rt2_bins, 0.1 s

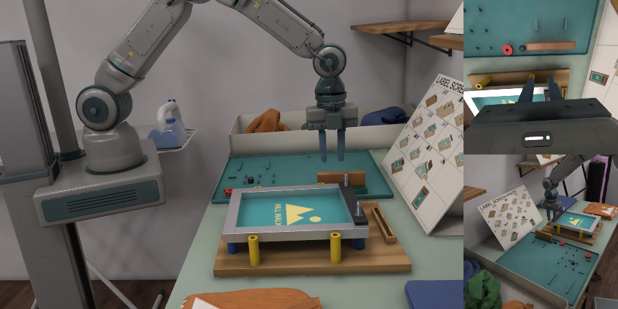R 567 -241 934, 0 0 -100, 95 -32 0, 28. Base. Camera 148 -1045 1256, 20 93 -32, 96 -25 -10

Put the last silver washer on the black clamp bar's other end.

0 134 149 124 128 128 127 191 128 128 128
